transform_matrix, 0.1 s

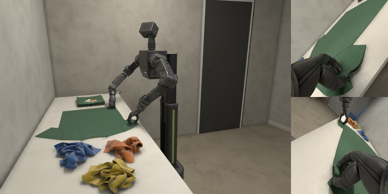R 368 -210 813, 0 1 -100, 18 98 1, 31, tips 13 20 104, 18 62 105, 3 64 105, -11 65 102, -23 67 92. L 284 253 812, 0 0 -100, -98 21 -1, 21, tips 13 -25 103, 18 -57 104, 3 -61 104, -10 -64 102, -23 -65 92. Base. Camera 606 1675 1372, -27 -93 -24, -96 29 -2
right matrix: -0.984 0.177 0.001 0.368 0.177 0.984 0.007 -0.210 0.000 0.007 -1.000 0.813; gripper: 0.031; thumb: 0.013 0.020 0.104; index: 0.018 0.062 0.105; middle: 0.003 0.064 0.105; ring: -0.011 0.065 0.102; little: -0.023 0.067 0.092
left matrix: -0.211 -0.977 0.005 0.284 -0.977 0.211 -0.003 0.253 0.002 -0.005 -1.000 0.812; gripper: 0.021; thumb: 0.013 -0.025 0.103; index: 0.018 -0.057 0.104; middle: 0.003 -0.061 0.104; ring: -0.010 -0.064 0.102; little: -0.023 -0.065 0.092
base: 0.000 0.000 0.000

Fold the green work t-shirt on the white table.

right matrix: -0.984 0.176 -0.001 0.368 0.176 0.984 0.004 -0.208 0.002 0.003 -1.000 0.811; gripper: 0.042; thumb: 0.013 0.011 0.104; index: 0.018 0.067 0.105; middle: 0.003 0.066 0.106; little: -0.023 0.068 0.091
left matrix: -0.210 -0.978 0.002 0.287 -0.978 0.210 -0.002 0.253 0.002 -0.002 -1.000 0.811; gripper: 0.039; thumb: 0.013 -0.013 0.105; index: 0.018 -0.067 0.106; middle: 0.003 -0.066 0.106; ring: -0.010 -0.065 0.102; little: -0.023 -0.067 0.092
